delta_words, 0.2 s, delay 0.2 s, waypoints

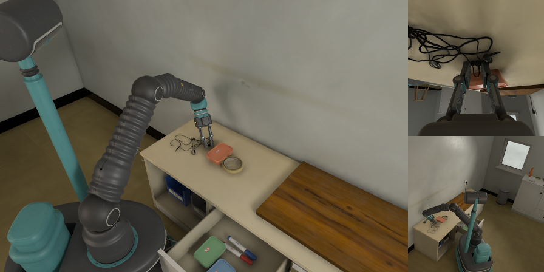R -17 861 1059, 20 83 -51, 93 0 36, 18. Camera 1282, -3 61 79, 100 4 0

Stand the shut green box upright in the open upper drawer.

R up 4 near 4 tipaway 11 ccw 8 tipleft 6 close 18
